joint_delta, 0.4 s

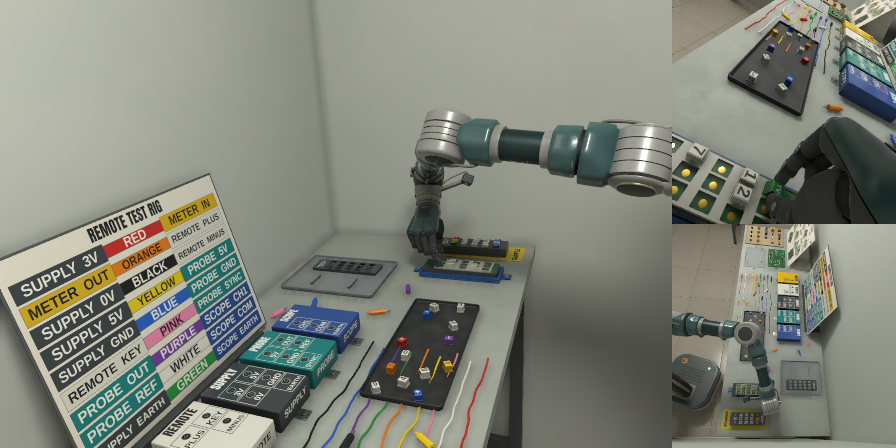R joints 125 77 88 73 77 105 24, -16 -607 40, 2 20 -98, 97 24 7, 1, tips 15 36 123, 16 58 125, 6 45 63, -10 43 56, -22 41 51. Torso joints 630. Base. Camera 1039 26 561, -70 -64 -32, -64 76 -10

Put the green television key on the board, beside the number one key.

R501482492546523482450499t501511496i502489496m500500500r500500500l500500500 B500500500
